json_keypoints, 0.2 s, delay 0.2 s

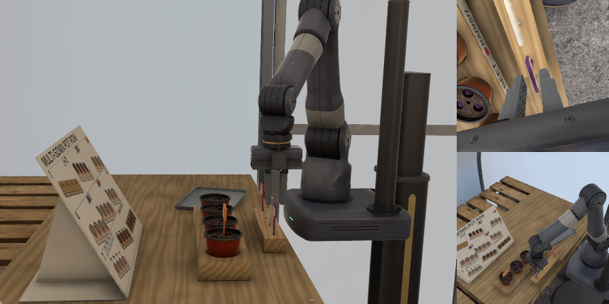R 270 332 119, -2 0 -100, -100 4 2, 20. Base. Camera 501 1541 447, -10 -98 -18, -100 10 2
{"arm": {"points": [271.6, 331.3, 239.1, 289.5, 330.8, 118.8, 249.7, 332.4, 119.5]}, "base": [0.0, 0.0, 0.000]}

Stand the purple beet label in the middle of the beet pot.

{"arm": {"points": [272.7, 330.7, 212.2, 288.6, 330.5, 91.6, 248.8, 332.5, 93.0]}, "base": [0.0, -0.1, 0.000]}
